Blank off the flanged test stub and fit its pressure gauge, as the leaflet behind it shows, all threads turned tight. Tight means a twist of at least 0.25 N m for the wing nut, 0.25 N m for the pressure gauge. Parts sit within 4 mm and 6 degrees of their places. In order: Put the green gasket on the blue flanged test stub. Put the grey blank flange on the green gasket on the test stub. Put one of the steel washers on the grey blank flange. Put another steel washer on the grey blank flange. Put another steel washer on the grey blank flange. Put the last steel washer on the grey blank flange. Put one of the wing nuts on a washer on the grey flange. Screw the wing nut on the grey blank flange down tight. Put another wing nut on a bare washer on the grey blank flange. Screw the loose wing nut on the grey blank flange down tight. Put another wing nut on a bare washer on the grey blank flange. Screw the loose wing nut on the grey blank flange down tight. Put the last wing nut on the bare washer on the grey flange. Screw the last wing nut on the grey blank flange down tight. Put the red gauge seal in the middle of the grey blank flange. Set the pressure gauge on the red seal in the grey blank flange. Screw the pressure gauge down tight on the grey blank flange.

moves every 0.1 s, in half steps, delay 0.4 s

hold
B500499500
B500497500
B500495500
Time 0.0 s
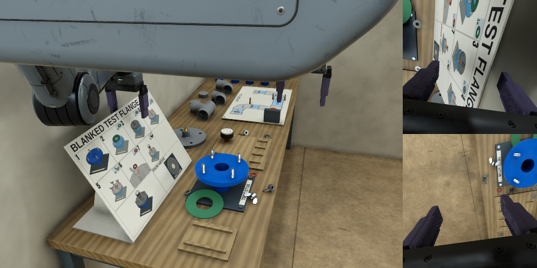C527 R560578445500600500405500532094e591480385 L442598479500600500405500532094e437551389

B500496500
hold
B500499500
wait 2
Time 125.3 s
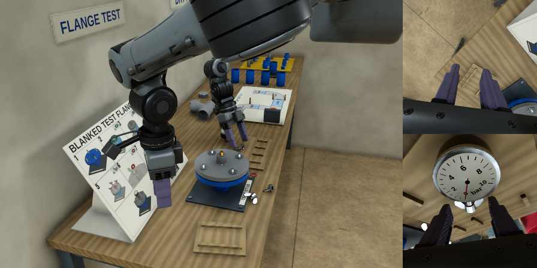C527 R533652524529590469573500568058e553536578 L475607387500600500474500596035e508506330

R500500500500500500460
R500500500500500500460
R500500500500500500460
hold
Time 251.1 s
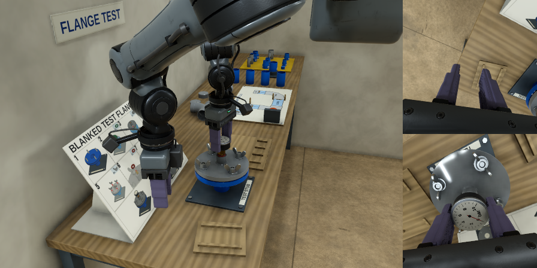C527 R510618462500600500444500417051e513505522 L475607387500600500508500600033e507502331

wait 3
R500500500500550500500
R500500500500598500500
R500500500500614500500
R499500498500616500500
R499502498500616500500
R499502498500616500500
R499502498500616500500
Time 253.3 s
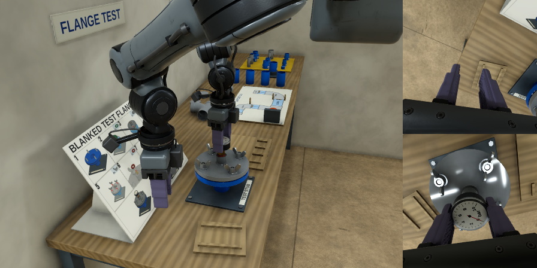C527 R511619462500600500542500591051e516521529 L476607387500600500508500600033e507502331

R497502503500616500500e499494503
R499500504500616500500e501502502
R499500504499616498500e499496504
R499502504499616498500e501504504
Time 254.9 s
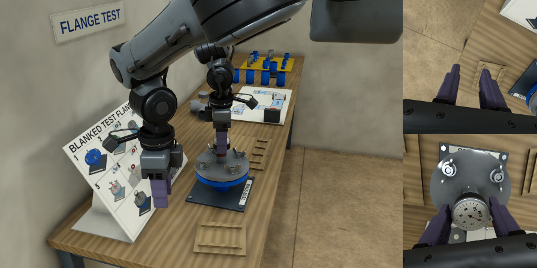C527 R510619462500600500499500400060e518526530 L475607387500600500508500600033e507502331

R500500500501388502500
R502502499498386501500e490466489
R500500500500384500500
R498498501500384500500
R502500499500386500500e490458484
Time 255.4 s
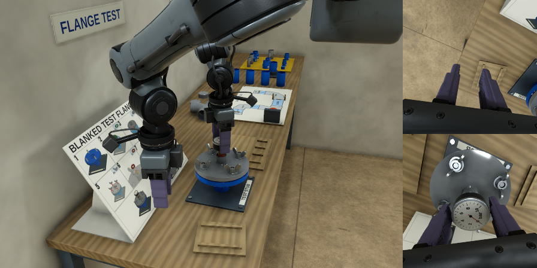C527 R510619462500600500534500406060e517522529 L475607387500600500508500600033e507502331

R500500500500386500500
R500500500500386500500
R500500500500386500500e498486494
R500500500500386500500e501504502
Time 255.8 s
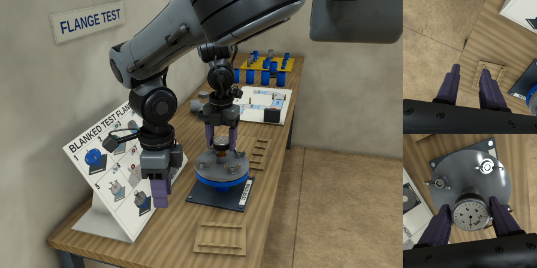C527 R510619462500600500594500465060e515515527 L475607387500600500508500600033e507502331

R500500500498386501500e500502500
R500500500498384501500e499498498
R500500500500384500500e501504502
R500500500500386500500e500500500
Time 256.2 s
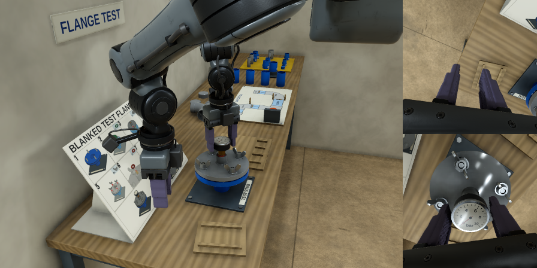C527 R511619462500600500587500549060e513508523 L475607387500600500508500600033e507502331

R500500500500386500500e500498500
R500500500501386502500e501504502
R499500498498386501500e500500500
R500500500500386500500e500500500
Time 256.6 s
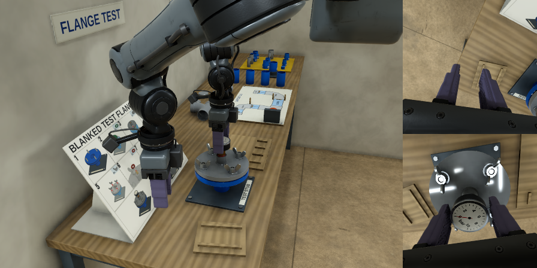C527 R511619462500600500519500598060e514508523 L475607387500600500508500600033e507502331

R500500500500386500500e501502502
R502500499500384500500e500500500
R500500500500384500500e500500500
R500500500500386500500e500500500
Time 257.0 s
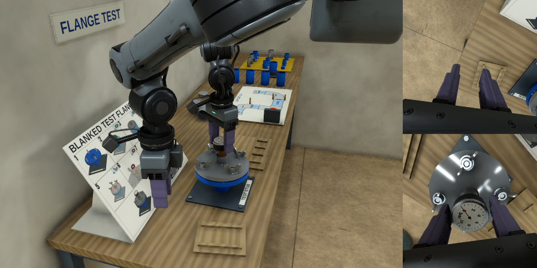C527 R511619462500600500438500578060e513508523 L475607387500600500508500600033e507502331

R500500500498386501500e499496498
R500500500500384500500e501504502
R500500500500394500460
R500500500500434500460
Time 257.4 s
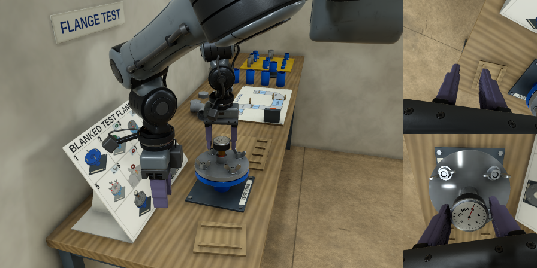C527 R511619462500600500400500502060e513508523 L475607387500600500508500600033e507502331

R498498501500476500460
hold
R500500500500500500460
R500500500500500500490
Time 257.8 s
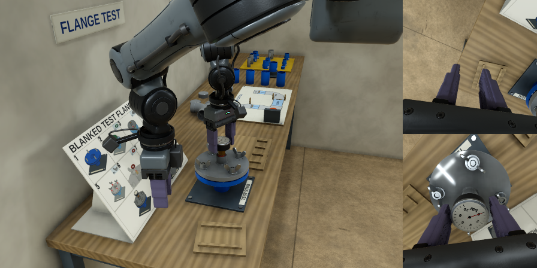C527 R511619462500600500432500427060e513508523 L475607387500600500508500600033e507502331

R500500500500500500490
R500500500500502500490
hold
hold
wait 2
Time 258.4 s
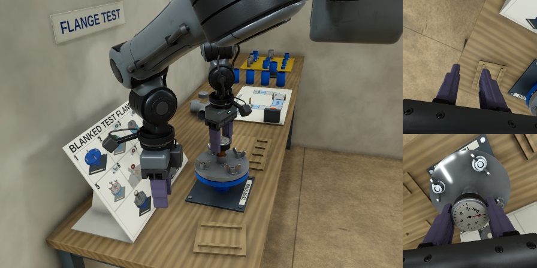C527 R511619462500600500440500420051e513506522 L475607387500600500508500600033e507502331

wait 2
R500500500500546500500
R500500500500594500500
R500500500500612500500
R500500500500612500500
R498500501500612500500
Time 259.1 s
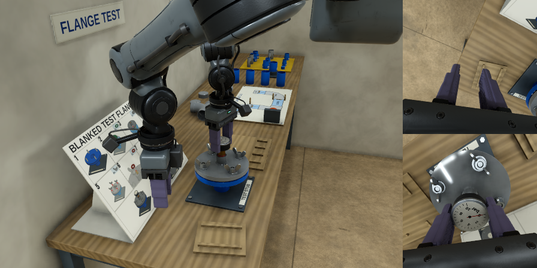C527 R511619462500600500436500423051e513506522 L475607387500600500508500600033e507502331

R498500501500612500500
R498500501500614500500
R498500501500614500500e504514507
R498500501500614500500e503508501
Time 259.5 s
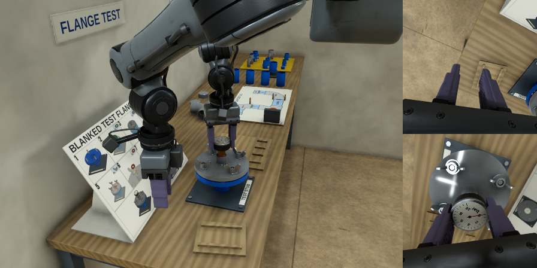C527 R511619462500600500401500485051e515514526 L475607387500600500508500600033e507502331

R498500501500612500500e501500502
R498500501500612500500e499494503
R498500501500612500500e500500500
R498500501500614500500e499494503
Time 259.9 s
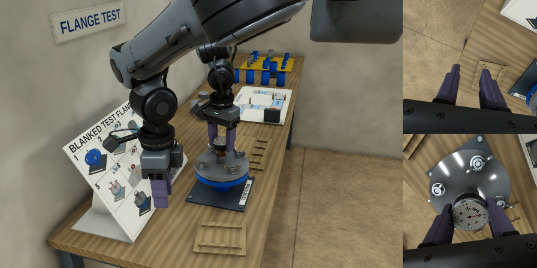C527 R511619462500600500431500573051e516521529 L476607387500600500508500600033e507502331

R498500501500614500500e501500502
R498500501500612500500e501500502
R498500501500612500500e501502504
R498500501500614500500e498496501
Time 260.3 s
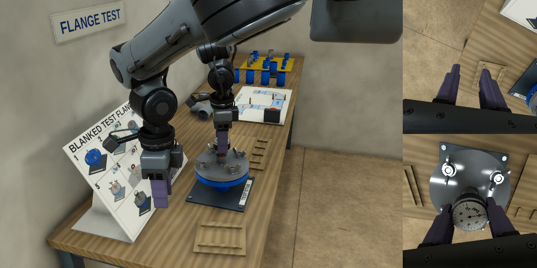C527 R511619462500600500509500600051e517521529 L476607387500600500508500600033e507502331

R499500503500614500500e501504504
R499500503500612500500e501500502
R499500503500612500500e501500502
R499500503500612500500e498494501
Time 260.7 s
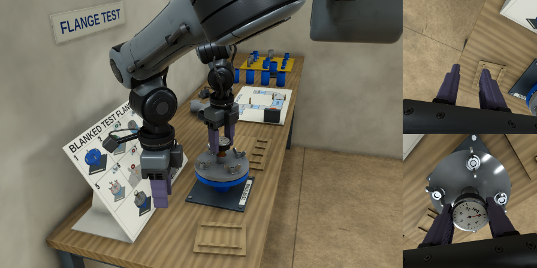C527 R511619462500600500574500567051e517521529 L476607387500600500508500600033e507502331

R499500503500610500500e501504504
R499500503500594500500e500498500
R499500503500576500500
R499500503500568500500e503510503
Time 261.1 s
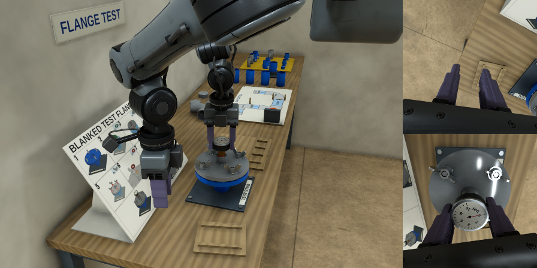C527 R511619462500600500599500488051e517521529 L475607387500600500508500600033e507502331

R499500503500562500500
R499500503500538500500
hold
hold
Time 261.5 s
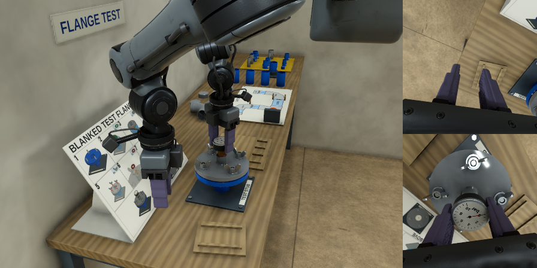C527 R511619462500600500562500422051e517522529 L475607387500600500508500600033e507502331

R501500502500502500515
hold
hold
hold
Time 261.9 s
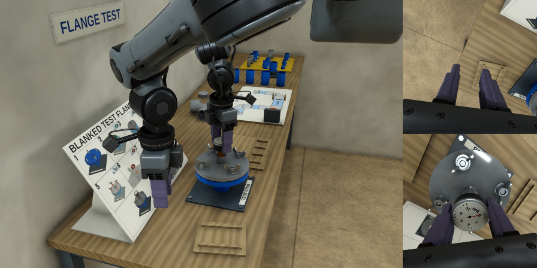C527 R511619462500600500543500410051e517524530 L476607387500600500508500600033e507502331

hold
R499500498
R499498498
R499492498e496486499
R500482500e491470499
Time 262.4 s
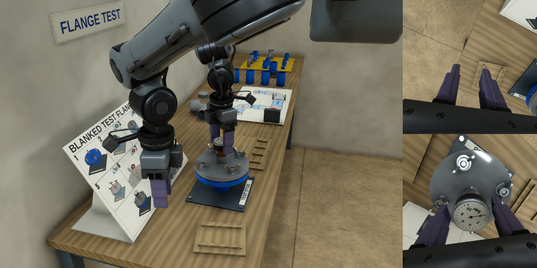C527 R511619462500600500543500410066e518524530 L475607387500600500508500600033e507502331

R503466509500496500500e490456508
R506452523500492500500e495454527
R514452552499482498500e500442549
R522462583499470498500e508428573
R527476609500460500500
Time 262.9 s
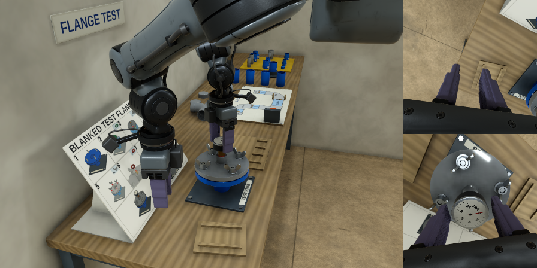C527 R511617462500600500543500410066e517521530 L475607387500600500508500600033e507502331

R532488622500456500500
R535496626500456500500
R533498626502454499500
R533500626502454499500
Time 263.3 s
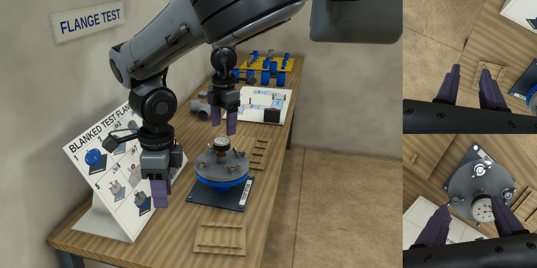C527 R513608473500600499555500416066e517508540 L475607387500600500508500600033e507502331

R533500626500454500500
R535500626500454500500
R533502626500454500500e617492593
R533504626502454499500e632506583
